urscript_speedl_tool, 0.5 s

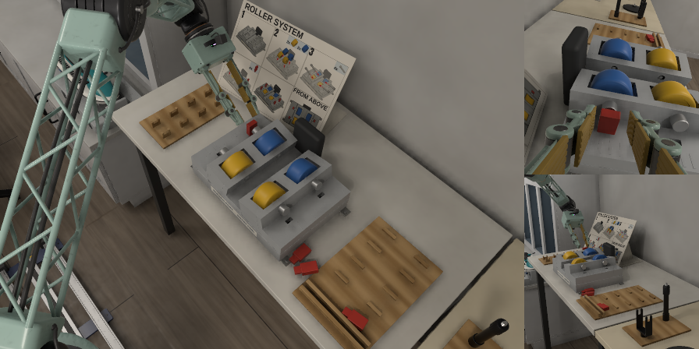R -29 958 879, 51 58 -63, -75 -7 -66, 46. Camera 1092, 2 82 57, 100 -2 0

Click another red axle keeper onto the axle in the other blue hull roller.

speedl(in_tool([0.216, 0.051, 0.065, -0.42, -0.48, -0.75]), a=5)
rq_move(194)
